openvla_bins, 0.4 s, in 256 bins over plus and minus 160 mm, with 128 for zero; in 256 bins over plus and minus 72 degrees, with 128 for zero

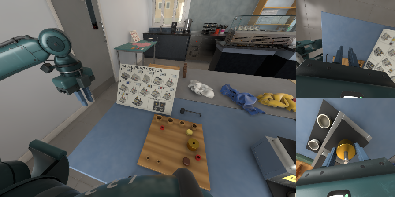R 568 179 334, 0 78 63, -48 -55 68, 56. L -245 9 399, 0 78 63, 34 -59 73, 17. Base. Camera 518, 0 -78 -63

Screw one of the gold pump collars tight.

128 128 128 128 136 135 106 128 128 128 128 128 128 40 128 128 128
